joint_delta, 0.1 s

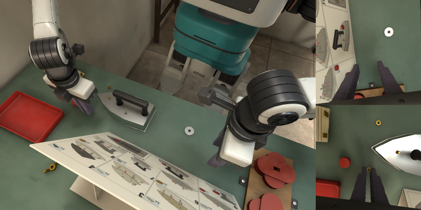R joints 97 39 -111 86 -82 76 -143, 511 -230 25, -4 0 -100, -13 99 0, 9. L joints 100 43 -97 103 -83 88 -23, 458 187 114, 0 -1 -100, -99 -14 0, 46. Torso joints 316. Base. Camera 666 118 580, -46 -24 -86, -52 85 4

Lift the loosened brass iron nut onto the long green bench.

R490498498492495491500515 B500500500
